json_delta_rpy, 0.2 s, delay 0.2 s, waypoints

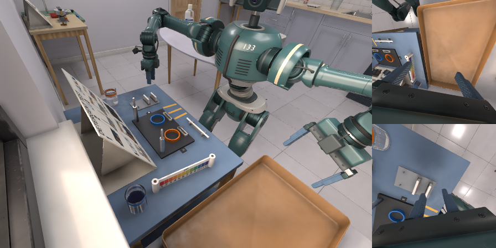R 337 -326 110, 0 0 -100, -84 -54 0, 40. L 376 438 222, 17 -31 -93, 37 90 -23, 110. Base. Camera 818 429 599, -53 -52 -67, -74 67 7

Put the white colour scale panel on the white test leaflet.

{"right": {"position": {"x": 0.1, "y": 0.0, "z": 0.2}, "rotation": {"roll": 0.4, "pitch": 0.0, "yaw": -0.4}}, "left": {"position": {"x": 31.4, "y": -69.4, "z": -50.0}, "rotation": {"roll": -4.6, "pitch": -1.7, "yaw": -11.4}}, "base": {"forward": -0.5, "left": 0.3, "turn_left": 0.0}}
